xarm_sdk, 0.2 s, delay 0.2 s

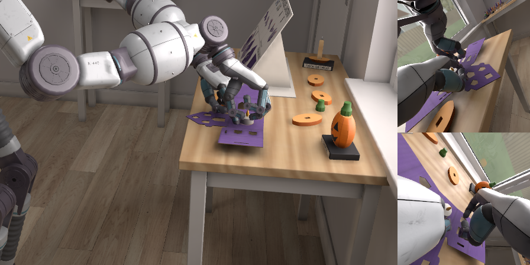R 772 -39 34, 1 -35 -94, 100 -5 3, 1, tips 24 43 132, 27 73 134, 9 56 85. L 703 75 -10, 24 -19 -95, -67 68 -30, 0, tips 45 -95 117, 40 -137 150, 7 -50 80. Base. Camera 731 -1394 635, -6 90 -43, 100 9 5
right.set_servo_cartesian([772.0, -38.6, 34.2, 178.3, 20.5, 86.4])
right.set_gripper_position(5)
right.move_thumb(24.2, 43.0, 131.7)
right.move_index(27.0, 72.7, 134.0)
right.move_middle(8.6, 55.7, 84.5)
left.set_servo_cartesian([703.4, 75.4, -10.0, -162.5, 2.0, -134.9])
left.set_gripper_position(0)
left.move_thumb(44.7, -95.4, 116.8)
left.move_index(40.0, -136.8, 149.6)
left.move_middle(7.3, -50.2, 80.0)
base.move(0.0, 0.0, 0.0)

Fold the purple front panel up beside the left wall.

right.set_servo_cartesian([772.3, -39.0, 33.7, 178.3, 20.4, 86.5])
right.set_gripper_position(85)
right.move_thumb(24.6, 35.2, 133.5)
right.move_index(26.1, 81.1, 135.7)
right.move_middle(8.6, 54.7, 93.2)
left.set_servo_cartesian([702.6, 74.9, -14.2, -163.8, 2.3, -135.2])
left.move_thumb(44.8, -95.6, 117.1)
left.move_index(40.9, -130.1, 151.8)
left.move_middle(7.4, -49.9, 80.6)
base.move(0.1, 0.0, 0.0)
